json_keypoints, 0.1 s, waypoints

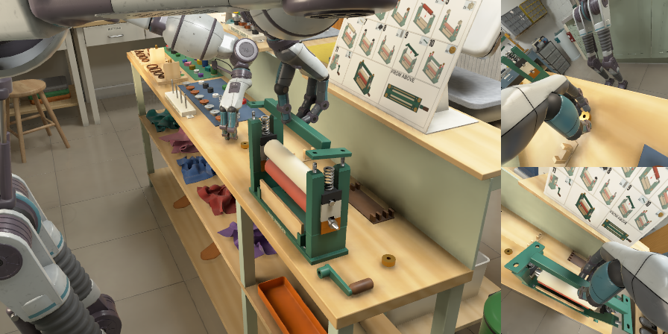R 534 -102 260, -22 0 -97, 97 0 -22, 16, tips 21 41 152, 33 77 155, 8 78 154. L 567 396 18, 0 0 -100, 56 83 0, 15, tips 22 -41 152, 34 -77 154, 9 -76 153. Base. Camera 77 -1002 672, 32 82 -47, 92 -38 -4
{"right": {"points": [561.2, -102.0, 377.0, 516.8, -101.8, 264.1, 552.0, -101.9, 256.0], "thumb": [21.4, 40.8, 152.3], "index": [33.1, 77.3, 154.7], "middle": [8.5, 77.5, 154.1]}, "left": {"points": [567.0, 396.3, 137.8, 577.4, 410.8, 17.8, 557.4, 381.5, 17.7], "thumb": [21.5, -40.7, 152.1], "index": [34.1, -77.0, 153.9], "middle": [9.2, -76.1, 153.2]}, "base": [0.0, 0.0, 0.000]}

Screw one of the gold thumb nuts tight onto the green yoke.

{"right": {"points": [541.8, -101.3, 376.4, 521.0, -101.1, 257.8, 542.2, -101.0, 255.9], "thumb": [24.5, 68.0, 141.7], "index": [30.7, 60.1, 148.7], "middle": [8.1, 64.0, 148.3]}, "left": {"points": [566.7, 396.3, 137.9, 573.2, 405.1, 17.9, 561.3, 387.3, 17.9], "thumb": [24.7, -68.4, 141.3], "index": [31.4, -62.3, 149.0], "middle": [8.2, -63.6, 147.9]}, "base": [-0.4, 0.1, 0.000]}
